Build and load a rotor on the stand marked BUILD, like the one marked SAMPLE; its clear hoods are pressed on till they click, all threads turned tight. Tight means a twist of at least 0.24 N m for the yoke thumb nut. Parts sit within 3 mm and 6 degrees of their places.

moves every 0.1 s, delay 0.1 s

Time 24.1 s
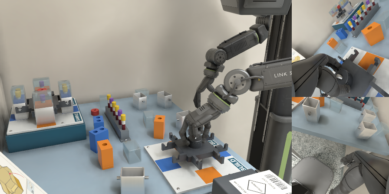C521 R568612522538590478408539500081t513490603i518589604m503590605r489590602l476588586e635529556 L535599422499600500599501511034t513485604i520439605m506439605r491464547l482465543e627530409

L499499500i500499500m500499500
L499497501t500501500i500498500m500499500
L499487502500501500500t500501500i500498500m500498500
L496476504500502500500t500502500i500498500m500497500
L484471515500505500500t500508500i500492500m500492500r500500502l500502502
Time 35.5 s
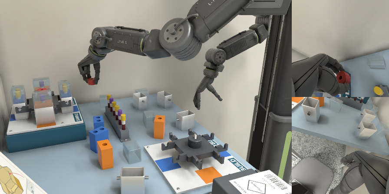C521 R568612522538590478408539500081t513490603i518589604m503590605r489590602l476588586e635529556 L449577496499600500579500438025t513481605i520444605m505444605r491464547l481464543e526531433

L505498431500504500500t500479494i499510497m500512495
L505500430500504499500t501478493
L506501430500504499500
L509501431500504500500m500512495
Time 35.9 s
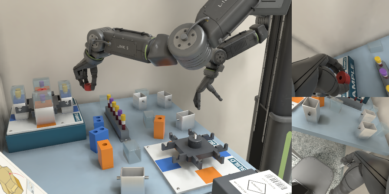C521 R568612522538590478408539500081t513490603i518589604m503590605r489590602l476588586e635529556 L450577473500600500576500435024t512481604i520445605m505444605r491464547l481464543e530532416

L513501432500504500500
L518501434500504500500
L524501436500504500500
L532501439500504499500
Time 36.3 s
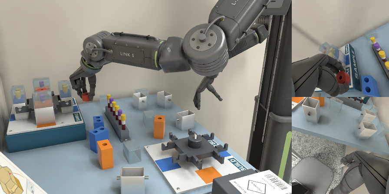C521 R568612522538590478408539500081t513490603i518589604m503590605r489590602l476588586e635529556 L454578451499600500573501431024t512481604i520444605m505444605r491464547l481464543e538530400

L539501443499504499500
L548501450500504499500
L554502458500504500500
L560502467500504500500
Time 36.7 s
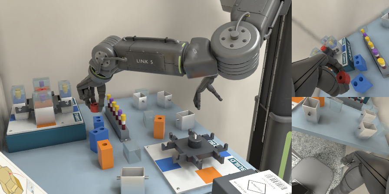C521 R568612522539590478408539500081t513490603i518589604m503590605r489590602l476588586e635529556 L467578432500600500570500428024t512481604i520444605m505444605r491464547l481464543e553526385

L564501474500504499500
L567501482500504499500
R500500501 L569502489500504499500t503478493i498510497
L570502494500504499500
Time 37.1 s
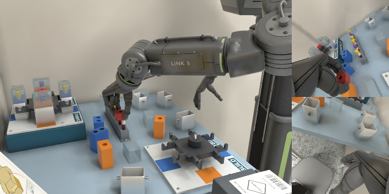C521 R568612522538590478408539500081t513490603i518589604m503590605r489590602l476588586e635529556 L488579423499600500566501425024t512481604i520444605m505444605r491464547l481464543e569517372

L571502498500504499500
L571502500500504499500
L570503502500504499500
L569507502500504499500
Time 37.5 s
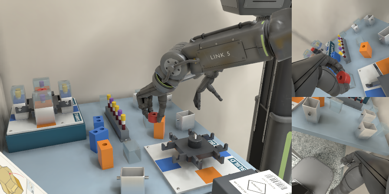C521 R568612522538590478408539500081t513490603i518589604m503590605r489590602l476588586e635529556 L511580422499600499563500423024t513481604i520444605m505444605r491464547l481464543e579500364

L565511503501505499500
L553517503
L539520503501504499500
L523519502
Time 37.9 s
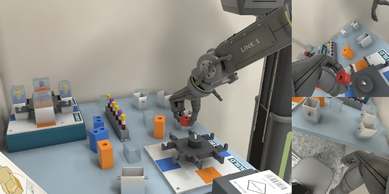C521 R568612522538590478408539500081t513490603i518589604m503590605r489590602l476588586e635529556 L531584422499600500560500420024t513481604i520444605m505444605r491464547l481464543e582492362

L511515501
L504509501
L501504501
hold
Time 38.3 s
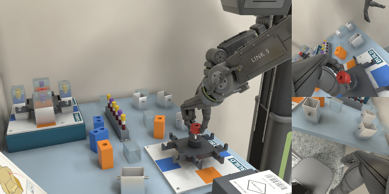C521 R568612522538590478408539500081t513490603i518589604m503590605r489590602l476588586e635529556 L535589422500600500558500419024t513481604i520444605m505444605r491464547l481464543e583494362

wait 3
L499499502
hold
hold
L500500502
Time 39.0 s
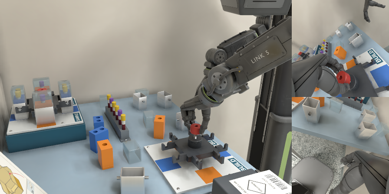C521 R568612522538590478408539500081t513490603i518589604m503590605r489590602l476588586e635529556 L535589422500600500558500419024t513481604i520444605m505444605r491464547l481464543e583495362

hold
hold
hold
L500501501
L500503500499500501500
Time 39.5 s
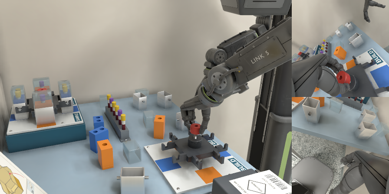C521 R568612522538590478408539500081t513490603i518589604m503590605r489590602l476588586e635529556 L535589423500600500558500419024t513481604i520444605m505444605r491464547l481464543e584495362

L500506500t501478493
L499507501
L500508501
L499507501
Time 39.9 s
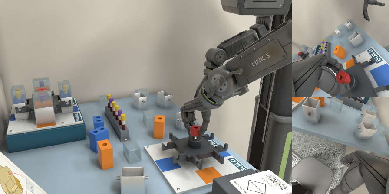C521 R568612522538590478408539500081t513490603i518589604m503590605r489590602l476588586e635529556 L535591423499600499558500419024t513481604i520444605m505444605r491464547l481464543e585498363

L500505501
hold
hold
hold
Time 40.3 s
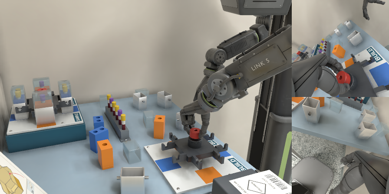C521 R568612522538590478408539500081t513490603i518589604m503590605r489590602l476588586e635529556 L535593423499600499558500419024t513481604i520444605m505444605r491464547l481464543e585499364

hold
L500501501500513500500
L500501500500525500500e472491497
L500501499499534500500
L500501499499542500500
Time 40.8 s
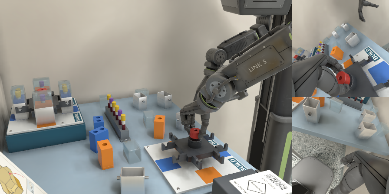C521 R568612522538590478408539500081t513490603i518589604m503590605r489590602l476588586e635529556 L535593423499600499544500410024t513481604i520445605m505444605r491464547l481464543e578497363

L500500500500554500500
L501500500502564499500
L500500500502571499500
L500500500501564499500
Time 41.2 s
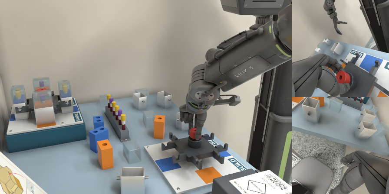C521 R568612522538590478408539500081t513490603i518589604m503590605r489590602l476588586e635529556 L535593423498600499485499401024t514481604i520444605m505444605r491464547l481464543e574504366

L499500500500544499500
Lt499478494m500512495
L499500500500508500500
hold
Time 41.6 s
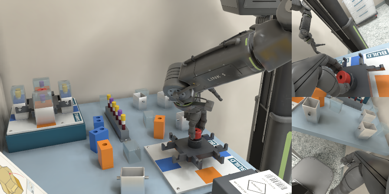C521 R568612522538590478408539500081t513490603i518589604m503590605r489590602l476588586e635529556 L535593423499600501441500419024t514481604i520444605m505444605r491464547l481464543e570510369

R500500500
hold
Lt499481495i498509498m500511496
Lt500492498i499504499m500505498
L499500501t500501500i500499500m500499500
Lt500501500
L500500501t500502500i500499500m500499500
L503499505t500502500i500498500m500498500
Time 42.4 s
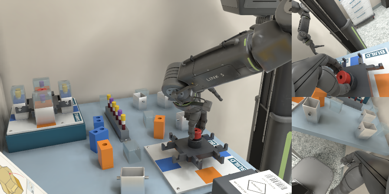C521 R568612522538590478408539500081t513490603i518589604m503590605r489590602l476588586e635529556 L535593423499600501441500419028t514483604i520442605m505442605r491464547l481464543e570510369

L506498510t500504500i500496500m500496500
L504498515500499500500t499507500i500492500m500492500r500500501l500500502
L499498519500497500500r500502505l500501503e495506504
L498499523500496500500t498500500r500501504l501502505e494508505
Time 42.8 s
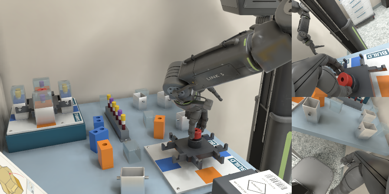C521 R568612522538590478408539500081t513490603i518589604m503590605r489590602l476588586e635529556 L536592425499600501441500419044t515492605i520436605m505436605r491464547l481464544e570511369

L501499527500496500500t497495500r500501506l500501503
L514499527500495500500t497492500l501502503
L527499522500495500500t499489500r500501504l501501503
L530500504500495500500t502489500r500500502
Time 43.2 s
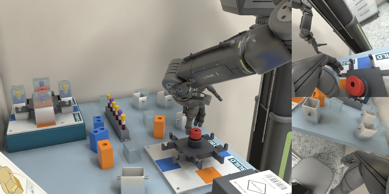C521 R568612522539590478408540500081t513490603i518589604m503590605r489590602l476588586e635529556 L537592433499600501445500416048t509494604i520434605m505434605r491466554l482467548e569513370

L524500483500495500500t504492500
L507500472501495500500t502498500
L491500473501495499500t501502500
L480500483500495499500
